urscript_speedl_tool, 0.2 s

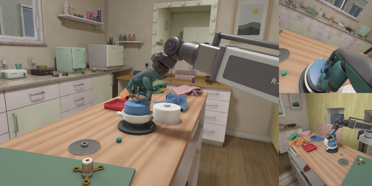R -2 179 679, -17 97 -19, -75 0 66, 18, tips 17 22 104, 17 74 105, 6 36 87, -9 31 78, -18 32 70. Base. Camera 284, 1 22 98, 100 -3 0

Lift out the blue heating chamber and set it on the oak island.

speedl(in_tool([-0.011, 0.000, 0.040, 0.00, 0.00, 0.00]), a=5)
rq_move(237)
set_thumb([0.003, 0.032, 0.001])
set_index([0.003, -0.033, 0.000])
set_middle([0.000, 0.000, 0.000])
set_ring([0.000, 0.000, 0.000])
set_little([0.000, 0.000, 0.000])
set_base([0.000, 0.000, 0.00])
